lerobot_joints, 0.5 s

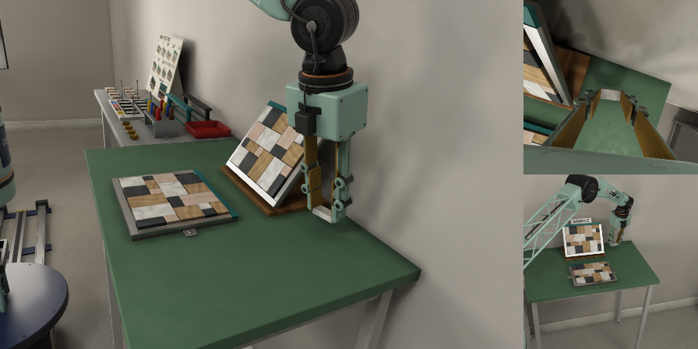R joints 51 63 57 13 54 -69, 749 -790 66, 21 3 -98, 20 -98 2, 50. Torso joints 164. Base. Camera 309 -1283 384, 46 80 -38, 88 -47 8
{"j1.pos": 51.0, "j2.pos": 62.6, "j3.pos": 57.2, "j4.pos": 12.9, "j5.pos": 54.2, "j6.pos": -69.5, "grip.pos": 28, "t1.pos": 164.0, "forward.pos": 0.0, "left.pos": 0.0, "turn_left.pos": 0.0}

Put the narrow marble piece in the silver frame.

{"j1.pos": 54.4, "j2.pos": 54.6, "j3.pos": 75.8, "j4.pos": 15.6, "j5.pos": 50.1, "j6.pos": -97.6, "grip.pos": 26, "t1.pos": 164.0, "forward.pos": 0.0, "left.pos": 0.1, "turn_left.pos": 0.0}
